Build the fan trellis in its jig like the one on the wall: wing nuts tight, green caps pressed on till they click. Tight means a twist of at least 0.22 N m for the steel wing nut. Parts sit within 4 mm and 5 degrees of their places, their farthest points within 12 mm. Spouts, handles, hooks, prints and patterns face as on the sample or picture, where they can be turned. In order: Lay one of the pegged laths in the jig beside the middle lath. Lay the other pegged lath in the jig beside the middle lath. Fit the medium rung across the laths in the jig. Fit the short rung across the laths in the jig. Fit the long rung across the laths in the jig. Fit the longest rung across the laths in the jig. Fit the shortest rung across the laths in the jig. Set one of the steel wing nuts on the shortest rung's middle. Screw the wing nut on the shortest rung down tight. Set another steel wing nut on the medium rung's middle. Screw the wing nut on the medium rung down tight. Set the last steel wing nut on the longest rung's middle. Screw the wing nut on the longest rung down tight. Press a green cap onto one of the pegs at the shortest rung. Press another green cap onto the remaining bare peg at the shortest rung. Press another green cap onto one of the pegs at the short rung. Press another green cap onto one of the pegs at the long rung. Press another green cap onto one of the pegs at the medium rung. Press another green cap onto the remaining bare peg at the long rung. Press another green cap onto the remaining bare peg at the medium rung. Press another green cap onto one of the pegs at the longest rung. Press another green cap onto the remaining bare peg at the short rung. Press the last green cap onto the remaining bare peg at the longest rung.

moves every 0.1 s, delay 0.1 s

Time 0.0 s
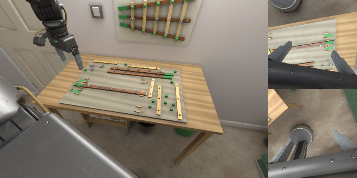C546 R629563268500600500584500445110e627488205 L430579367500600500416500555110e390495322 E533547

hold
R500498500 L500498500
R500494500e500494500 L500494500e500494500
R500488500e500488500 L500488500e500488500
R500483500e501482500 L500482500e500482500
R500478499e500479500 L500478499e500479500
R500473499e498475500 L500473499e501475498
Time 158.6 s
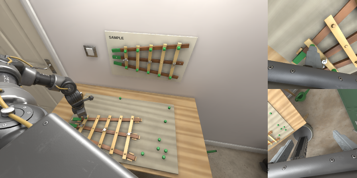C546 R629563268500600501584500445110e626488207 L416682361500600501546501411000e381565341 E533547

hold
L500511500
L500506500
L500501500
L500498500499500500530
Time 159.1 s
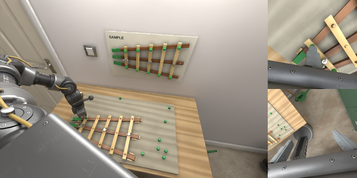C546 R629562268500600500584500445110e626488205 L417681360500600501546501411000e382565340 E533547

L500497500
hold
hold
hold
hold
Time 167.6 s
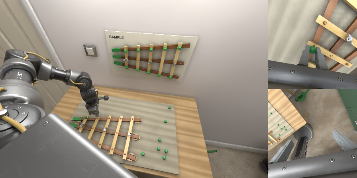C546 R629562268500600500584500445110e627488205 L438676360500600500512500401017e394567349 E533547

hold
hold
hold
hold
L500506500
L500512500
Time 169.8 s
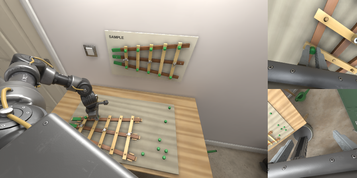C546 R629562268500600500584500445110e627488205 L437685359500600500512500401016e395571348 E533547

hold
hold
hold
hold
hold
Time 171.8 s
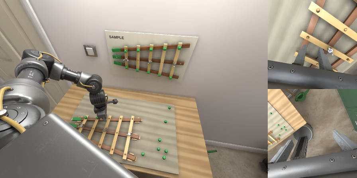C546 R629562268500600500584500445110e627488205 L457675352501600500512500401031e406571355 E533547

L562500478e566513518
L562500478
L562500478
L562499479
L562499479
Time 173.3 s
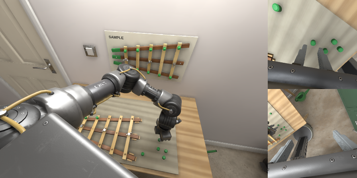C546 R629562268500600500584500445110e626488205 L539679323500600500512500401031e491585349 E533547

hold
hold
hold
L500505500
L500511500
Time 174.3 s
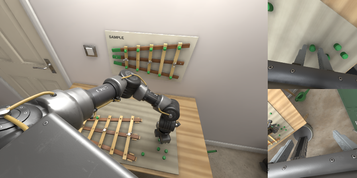C546 R629562268500600500584500445110e627488205 L540688323500600500512500401031e492590346 E533547

hold
hold
L499500500500500500469
hold
hold
hold
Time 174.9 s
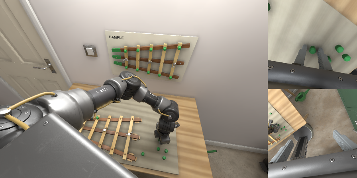C546 R629562268500600500584500445110e627488205 L540690323500600500512500401025e492592346 E533547

hold
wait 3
L500492500
L500482500
L498471501
L493467503
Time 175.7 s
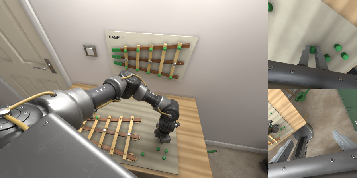C546 R629562268500600500584500445110e626488205 L540687323500600500512500401017e492590347 E533547

L477472513
L459482523
L444492531
L439498533
L437501534
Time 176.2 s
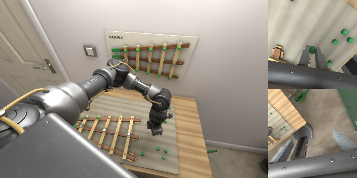C546 R629562268500600500584500445110e626488205 L526675331500600500512500401017e477582357 E533547

L439501533
L440501533
L441501533e438488504
L441501532e440487500
L446501530e446488497
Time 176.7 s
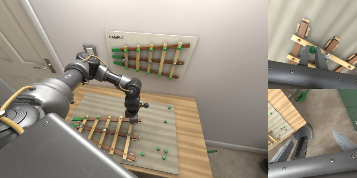C546 R629562268500600500584500445110e627488205 L496676348500600500512500401017e444578363 E533547

L459501522e461491496
L475500514
L489500507
hold
hold
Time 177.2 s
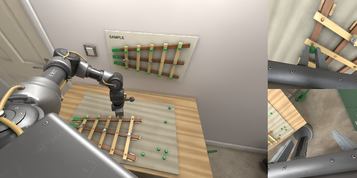C546 R629562268500600500584500445110e627488205 L478676357500600500512500401017e427573362 E533547

hold
hold
L499505500
L500511500
L500516500
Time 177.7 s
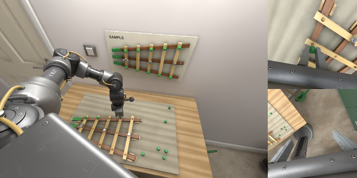C546 R629562268500600500584500445110e627488205 L478676358500600500512500401017e427574362 E533547

L500517500
L500516500
L499514500
L500512500
L500511500
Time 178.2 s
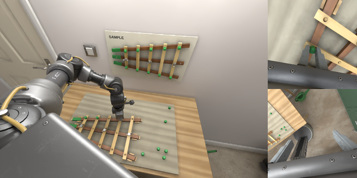C546 R629562268500600500584500445110e626488205 L477685358500600500512500401017e428578361 E533547

L500511500
hold
L499508500
hold
hold
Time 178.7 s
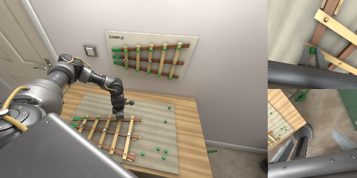C546 R629562268500600500584500445110e627488206 L478686359500600500512500401017e428579362 E533547

L499505500
L499501500
L499498500
L499495500
hold
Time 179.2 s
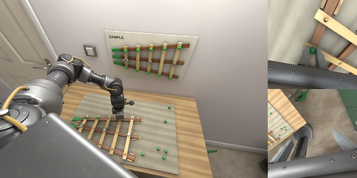C546 R629562268500600500584500445110e626488205 L477686358500600500512500401017e428579361 E533547

hold
hold
L500498500
hold
L500500500
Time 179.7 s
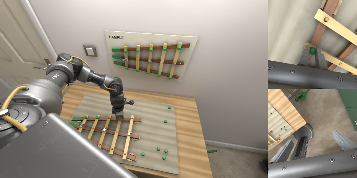C546 R629562268500600500584500445110e626488205 L477684358500600500512500401017e428579361 E533547

L500503500
L500504499500500500514
hold
hold
hold
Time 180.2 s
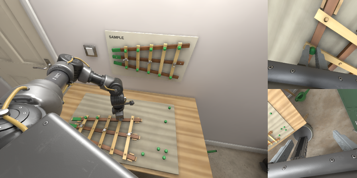C546 R629562268500600500584500445110e626488205 L477686358500600500512500401020e428579361 E533547

hold
hold
L500496500
L500490500
L503481500
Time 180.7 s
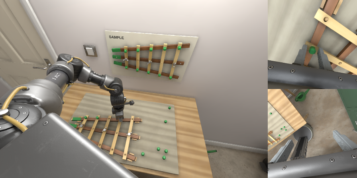C546 R629562268500600500584500445110e627488205 L478685358500600500512500401031e428579361 E533547

L509474500
L525475499
L544486498
L559495497
L564499497
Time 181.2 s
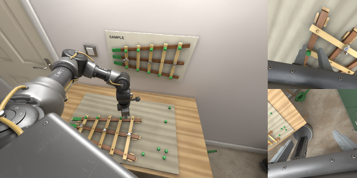C546 R629562268500600500584500445110e627488205 L490675357501600500512500401031e435575363 E533547

L564500498e563503499
L562500497
L561499497
L561500496
L562500497
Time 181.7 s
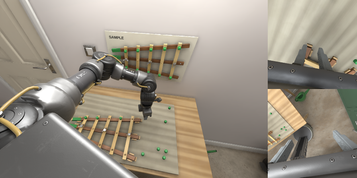C546 R629562268500600500584500445110e627488205 L518675356500600500512500401031e465577362 E533547

L563500497
L561502498
L554506498
L540510498
L524513499
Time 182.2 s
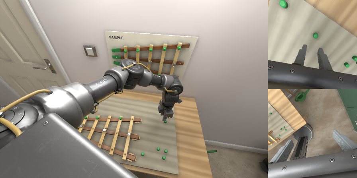C546 R629563268500600500584500445110e626488205 L551677354500600500512500401031e495579350 E533547

L510512500
L503506501
hold
hold
hold
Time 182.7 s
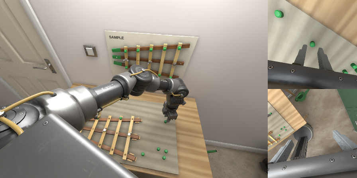C546 R629562268500600500584500445110e627488205 L556681354500600500512500401031e503582343 E533547

L500505500
L500511500
L499518499
L499520500
L500518500
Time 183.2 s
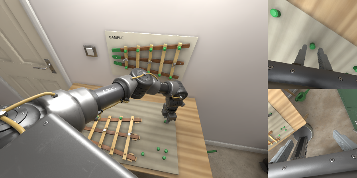C546 R629562268500600500584500445110e627488205 L555686354500600500512500401031e504584341 E533547

L500514500
L500507500
hold
hold
L500500500500499500469
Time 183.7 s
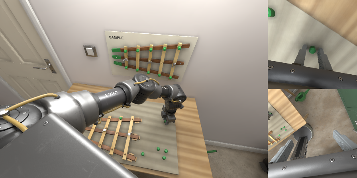C546 R629562268500600500584500445110e627488205 L555690354500600500512500401031e506588337 E533547

hold
L500500500500500500500
hold
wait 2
L500492500
L499483500
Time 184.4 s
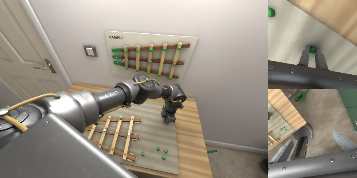C546 R629562268500600500584500445110e627488205 L555690354500600500513500401017e506588337 E533547

L498472500
L492467500
L474471501
L454480502
L439491503
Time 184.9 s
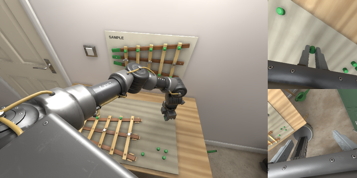C546 R629563268500600500584500445110e626488205 L551678354500600501512501401017e498580347 E533547

L432498503
L429501502
L429501501
L431501501
L431502502e436495508
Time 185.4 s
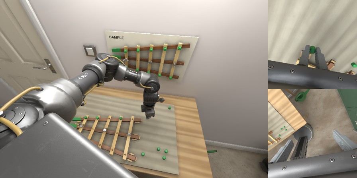C546 R629562268500600500584500445110e627488205 L519676355501600500513500401017e465578361 E533547

L431501502e437492504
L431501503
L432501503
L432501502
L434501502
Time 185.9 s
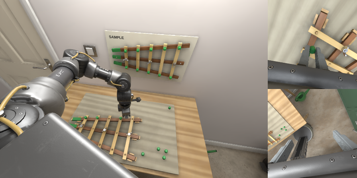C546 R629562268500600500584500445110e627488205 L484676357501600500513500401017e432575363 E533547

L441501502
L456500501
L472500501
L487500500
hold
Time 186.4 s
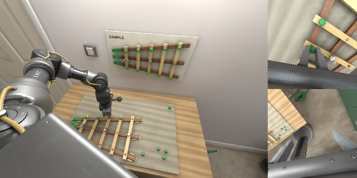C546 R629562268500600500584500445110e627488205 L459676358501600500512500401017e409571356 E533547

hold
hold
L500500500
L500503500
L500508500
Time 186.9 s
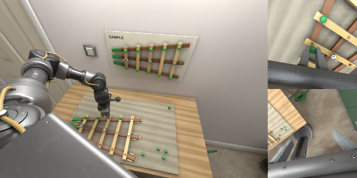C546 R629562268500600500584500445110e626488205 L457676358500600500513500401017e407571356 E533547

L500514500
L500517500
L500516500
L499515500
L500513499
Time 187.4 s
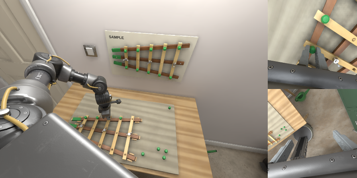C546 R629562268500600500584500445110e626488205 L457683358500600500513500401017e409575356 E533547

L500512499
L500511499
L500510499
hold
hold
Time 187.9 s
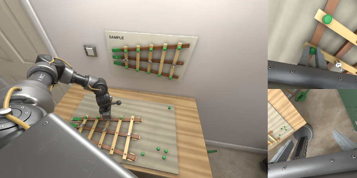C546 R629562268500600500584500445110e627488206 L457686359500600500512500401016e410577356 E533547

L500505499e502500501
L500502499
L500498499
L500495499
hold
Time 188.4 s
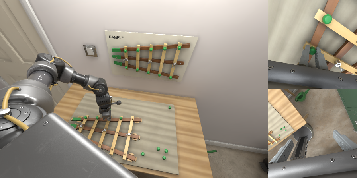C546 R629562268500600500584500445110e627488205 L457685358500600500512500401016e410576356 E533547

hold
L500497499
hold
hold
hold
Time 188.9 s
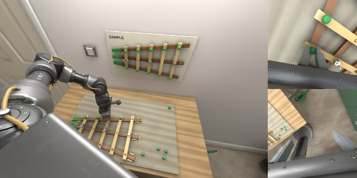C546 R629562268500600500584500445110e627488205 L457684358500600500513500401016e410575356 E533547

L500497500
L500494500
L500497500
L500503500
L500508500
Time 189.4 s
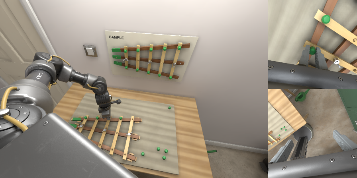C546 R629562268500600500584500445110e627488205 L457683358500600500513500401016e409574356 E533547

L500508500500500500514
hold
hold
hold
hold
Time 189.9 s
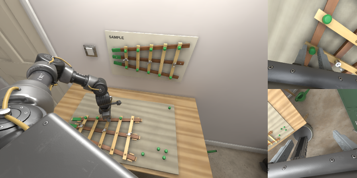C546 R629562268500600500584500445110e627488205 L457685358500600500513500401030e410576356 E533547

L500495500
L500489500
L500486500
L500487500
L500492500
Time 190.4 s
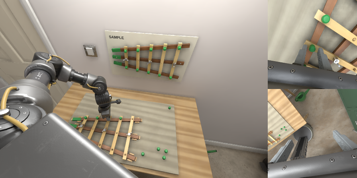C546 R629562268500600500584500445110e627488205 L457682358500600500513500401030e409574356 E533547

L500497500
hold
L500500500500500500470
hold
hold
hold
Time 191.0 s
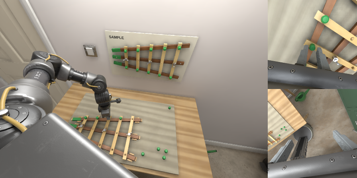C546 R629562268500600500584500445110e627488205 L457680358500600500513500401016e408573356 E533547

hold
hold
L500501500
L500505500
L500509500
L500512500
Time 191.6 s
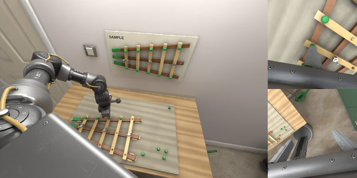C546 R629562268500600500584500445110e627488205 L457681358500600500513500401000e409573356 E533547

L500514500
L500515500
hold
hold
L500510500
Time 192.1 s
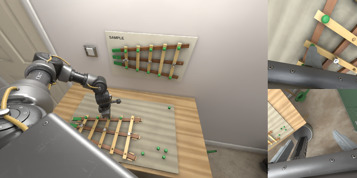C546 R629562268500600501584500445110e627488207 L457682360500600501513501401000e409574358 E533547

L500505500499500500500
L500501500
L500497500499500500530
L500496500
hold
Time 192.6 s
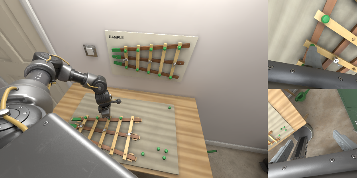C546 R629562268500600500584500445110e627488205 L457681358500600500513500401000e409574356 E533547

hold
hold
hold
L500501500
L500504500
